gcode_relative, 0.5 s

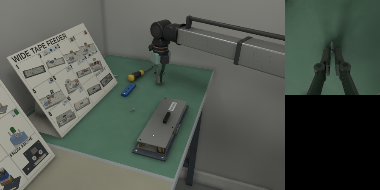R 882 -358 26, 0 1 -100, -69 -72 0, 8. Base. Camera 578 673 561, 30 -81 -50, -94 -35 0

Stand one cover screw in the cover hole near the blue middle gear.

G91 G1 X-15.7 Y29.8 Z46.1 A4.9 B5.0 C-7.0 S0.0
